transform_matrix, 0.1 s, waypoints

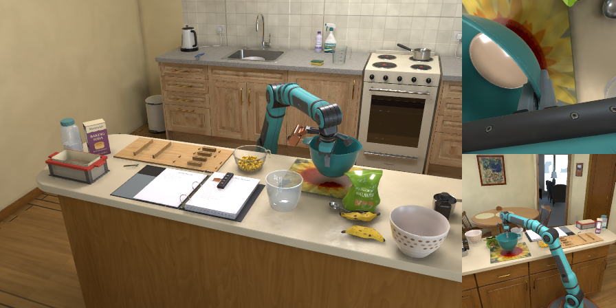R 597 556 1042, -21 -2 -98, 97 9 -21, 5. Base. Camera 2117 1024 1851, -77 -47 -44, -50 86 -4
matrix: -0.095 0.974 -0.205 0.597 0.995 0.093 -0.020 0.556 0.000 -0.206 -0.978 1.042; gripper: 0.005
base: 0.000 0.000 0.000

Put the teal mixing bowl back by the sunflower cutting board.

matrix: -0.096 0.971 -0.219 0.595 0.995 0.094 -0.022 0.555 -0.001 -0.220 -0.976 1.012; gripper: 0.000
base: -0.001 0.000 0.000
